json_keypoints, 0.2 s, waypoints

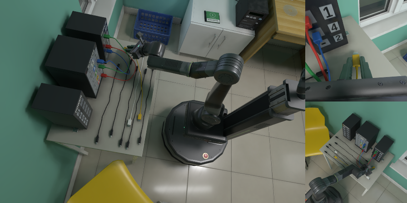R 642 -230 838, 74 -30 -60, -37 -93 0, 17. Base. Camera 486 435 1754, -4 -37 -93, -98 -17 11
{"arm": {"points": [553.1, -194.4, 910.3, 649.3, -212.8, 838.5, 635.7, -246.9, 838.4]}, "base": [0.0, 0.0, 0.000]}

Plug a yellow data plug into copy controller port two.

{"arm": {"points": [568.9, -204.6, 910.6, 664.8, -215.8, 838.7, 660.4, -235.3, 838.7]}, "base": [-0.2, 0.0, 0.000]}
